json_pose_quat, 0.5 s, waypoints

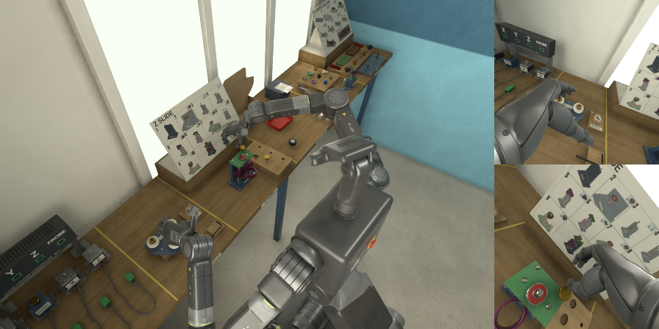R 600 -118 175, 0 0 -100, 92 40 0, 34, tips 17 29 123, 24 77 126, 7 78 125, -10 41 66, -21 39 59. L 441 303 213, 49 -59 -64, -77 -64 0, 96, tips 15 12 123, 21 -106 124, 4 -106 125, -13 -107 122, -28 -104 102. Base. Camera -135 555 1145, 47 -48 -74, -73 -68 -2
{"right": {"position": [0.600, -0.118, 0.175], "rotation": [0.002, 0.548, 0.837, 0.001], "gripper": 0.034, "thumb": [0.017, 0.029, 0.123], "index": [0.024, 0.077, 0.126], "middle": [0.007, 0.078, 0.125], "ring": [-0.010, 0.041, 0.066], "little": [-0.021, 0.039, 0.059]}, "left": {"position": [0.441, 0.303, 0.213], "rotation": [0.180, 0.822, -0.383, 0.382], "gripper": 0.096, "thumb": [0.015, 0.012, 0.123], "index": [0.021, -0.106, 0.124], "middle": [0.004, -0.106, 0.125], "ring": [-0.013, -0.107, 0.122], "little": [-0.028, -0.104, 0.102]}, "base": [0.000, 0.000, 0.000]}

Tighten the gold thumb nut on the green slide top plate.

{"right": {"position": [0.579, -0.120, 0.174], "rotation": [0.001, 0.544, 0.839, 0.000], "gripper": 0.048, "thumb": [0.013, 0.013, 0.124], "middle": [0.006, 0.077, 0.125]}, "left": {"position": [0.441, 0.302, 0.214], "rotation": [0.180, 0.821, -0.383, 0.382]}, "base": [0.000, 0.000, -0.001]}
